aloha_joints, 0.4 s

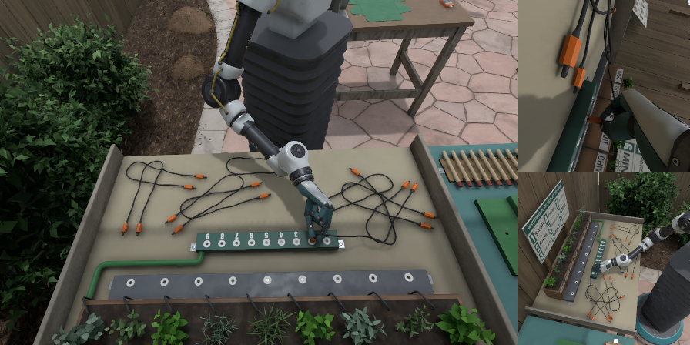R joints -16 32 84 -65 -26 36, 417 -508 64, 34 -85 -40, 94 32 11, 0, tips 10 46 122, 15 63 126, 7 45 63, -10 43 56, -22 42 51. Torso joints 455. Base. Camera 500 -788 758, -39 41 -83, 77 64 -4
[-0.282, 0.563, 1.474, -1.133, -0.456, 0.636, 0.00, 0.010, 0.046, 0.122, 0.015, 0.063, 0.126, 0.007, 0.045, 0.063, -0.010, 0.043, 0.056, -0.022, 0.042, 0.051, 0.455, 0.000, 0.000, 0.000]

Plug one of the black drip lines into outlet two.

[-0.301, 0.575, 1.466, -1.121, -0.457, 0.644, 0.01, 0.017, 0.053, 0.120, 0.017, 0.049, 0.121, 0.007, 0.045, 0.063, -0.011, 0.043, 0.056, -0.021, 0.041, 0.052, 0.455, 0.000, 0.000, 0.000]
